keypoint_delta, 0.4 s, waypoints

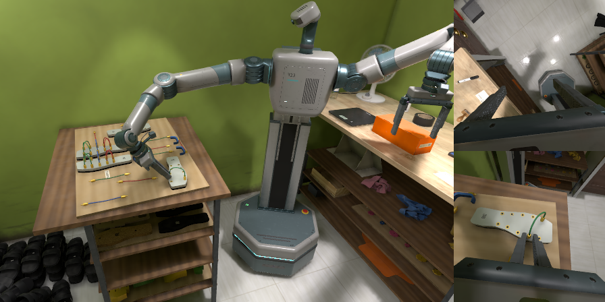R -234 777 1093, 54 81 23, 37 2 -93, 18. L 711 462 973, 0 100 0, -99 0 12, 128. Base. Camera 833, 2 51 86, 100 -4 0

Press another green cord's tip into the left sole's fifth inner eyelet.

R463441507452530477452528477 L500500501501500500501500500 B500500500
